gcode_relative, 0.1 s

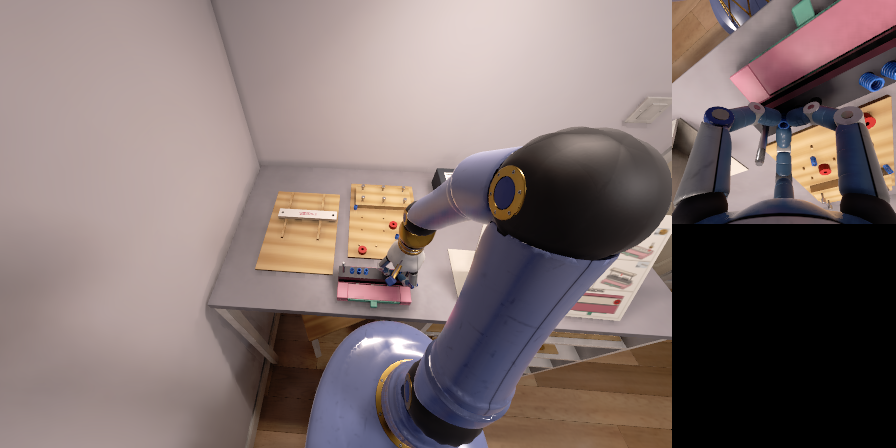R 357 10 57, 0 0 -100, 86 51 1, 8, tips 0 -12 133, 11 6 132, -10 6 132. Base. Head 5 52. Camera 15 157 704, 62 5 -78, 8 -100 0

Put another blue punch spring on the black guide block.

G91 G1 X0.0 Y0.0 Z0.0 A0.0 B0.0 C0.0 S11.2
